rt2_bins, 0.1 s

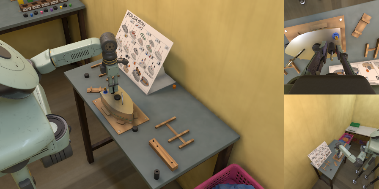R 603 252 106, 0 1 -100, 19 98 1, 27. Base. Camera 122 -726 1023, 41 62 -67, 83 -55 0

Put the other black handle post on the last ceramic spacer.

0 128 128 140 128 128 128 175 128 128 128
